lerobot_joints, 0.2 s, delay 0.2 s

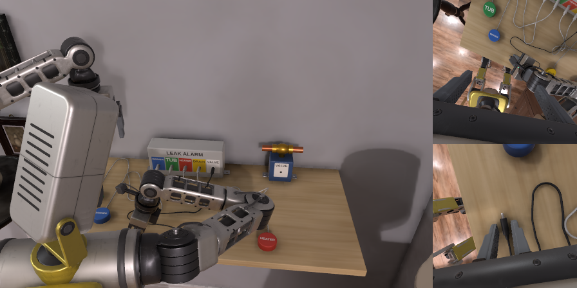R joints 64 48 -64 136 79 -86 8, 315 -88 895, 9 33 -94, 97 -26 0, 22. L joints 147 1 -103 65 147 -106 65, 339 -33 1232, 0 0 -100, 0 -100 0, 110. Torso joints 344. Base. Camera -438 -265 1698, 83 -7 -56, -10 -99 -2
{"right_j1.pos": 64.1, "right_j2.pos": 47.7, "right_j3.pos": -64.3, "right_j4.pos": 136.3, "right_j5.pos": 79.3, "right_j6.pos": -86.5, "right_j7.pos": 8.3, "right_grip.pos": 20, "left_j1.pos": 147.4, "left_j2.pos": 1.3, "left_j3.pos": -102.7, "left_j4.pos": 64.7, "left_j5.pos": 146.6, "left_j6.pos": -105.6, "left_j7.pos": 64.9, "left_grip.pos": 100, "t1.pos": 344.1, "forward.pos": 0.0, "left.pos": 0.0, "turn_left.pos": 0.0}

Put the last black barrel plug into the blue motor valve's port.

{"right_j1.pos": 63.9, "right_j2.pos": 47.7, "right_j3.pos": -64.5, "right_j4.pos": 136.2, "right_j5.pos": 79.0, "right_j6.pos": -86.3, "right_j7.pos": 8.2, "right_grip.pos": 0, "left_j1.pos": 147.3, "left_j2.pos": 1.3, "left_j3.pos": -102.7, "left_j4.pos": 64.5, "left_j5.pos": 146.6, "left_j6.pos": -105.7, "left_j7.pos": 64.8, "left_grip.pos": 100, "t1.pos": 343.8, "forward.pos": 0.2, "left.pos": 0.0, "turn_left.pos": 0.0}
